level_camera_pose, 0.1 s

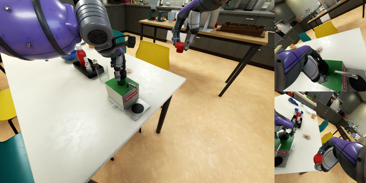R 153 123 374, 0 100 0, -34 0 94, 34, tips 15 22 124, 23 70 125, 7 71 125, -10 43 56. L -71 243 372, 0 100 0, -7 0 -100, 59, tips 15 -10 125, 23 -84 126, 6 -84 125, -10 -40 66. Base. Head 0 43. Camera 399, 0 68 73, 100 0 0
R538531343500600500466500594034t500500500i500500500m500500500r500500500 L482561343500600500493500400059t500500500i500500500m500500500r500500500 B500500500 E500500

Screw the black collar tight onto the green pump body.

R538531344500600500466500594019t501518496i500492498m500491497 L482561343500600500540500408058
